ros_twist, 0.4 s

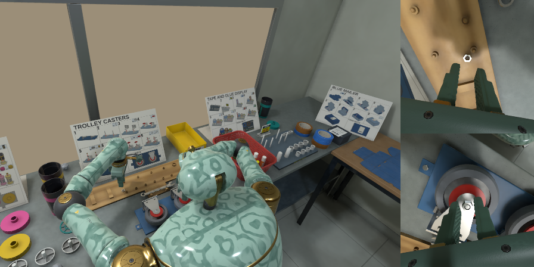R 393 -93 79, 1 0 -100, -66 75 0, 20. L 606 123 73, 0 0 -100, -86 51 0, 22. Base. Camera -184 315 926, 64 -50 -58, -55 -83 10

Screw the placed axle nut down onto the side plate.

right_twist: {linear: {x: 0.000, y: 0.000, z: -0.001}, angular: {x: -0.02, y: -0.01, z: 1.86}}
right_gripper: {position: 0.020}
left_twist: {linear: {x: 0.000, y: 0.000, z: 0.000}, angular: {x: 0.00, y: 0.00, z: 0.00}}
left_gripper: {position: 0.022}
cmd_vel: {linear: {x: 0.000, y: 0.000}, angular: {z: 0.000}}
